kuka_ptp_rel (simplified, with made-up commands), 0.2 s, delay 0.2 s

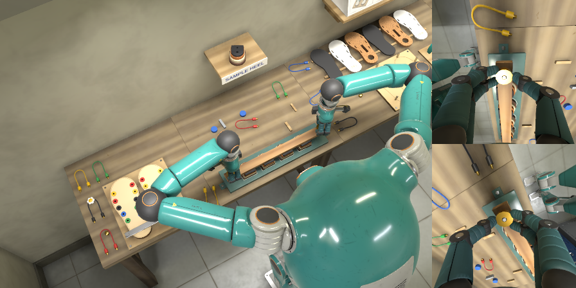R joints 76 68 -53 133 85 -95 -75, 363 -186 89, 1 0 -100, -91 42 -1, 21, tips 0 -20 145, 12 18 146, -12 17 146. L joints 85 74 -65 134 -92 86 75, 360 193 89, 0 -1 -100, 100 -8 0, 21, tips 0 22 145, 12 -16 146, -12 -16 146. Torso joints 436. Base. Camera -198 455 1475, 44 -17 -88, -46 -88 -6

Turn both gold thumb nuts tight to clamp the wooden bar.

R: PTP_REL {A1 -0.44, A2 -0.51, A3 0.52, A4 0.14, A5 -0.45, A6 -0.81, A7 25.99}
R: GRIP(6.0)
L: PTP_REL {A1 -0.45, A2 -0.09, A3 0.46, A4 -0.22, A5 0.10, A6 0.12, A7 -25.64}
L: GRIP(5.6)
